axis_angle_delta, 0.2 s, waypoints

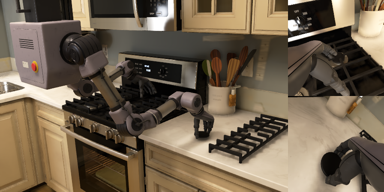R 558 -389 23, 0 0 -100, 100 1 0, 67, tips 15 8 126, 25 91 126, 5 89 125, -12 42 56, -28 40 51. L 677 96 114, 0 -44 -90, -100 0 0, 96, tips 15 10 124, 26 -103 125, 5 -103 125, -16 -103 122, -39 -98 105. Base. Camera -646 -1242 651, 67 69 -28, 71 -70 -5

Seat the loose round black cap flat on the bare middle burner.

right position: 0.4 0.6 2.5; gripper: 5.3; thumb: 0.1 1.7 -0.1; index: 0.0 -0.7 0.1; middle: 0.0 -1.1 -0.1; ring: 0.0 0.1 -0.1; little: 0.0 0.0 0.0
left position: 0.0 0.0 0.0; thumb: 0.0 0.1 0.0; index: 0.0 -0.1 0.0; middle: 0.0 0.0 0.0; ring: 0.0 0.0 0.0; little: 0.0 -0.1 0.0
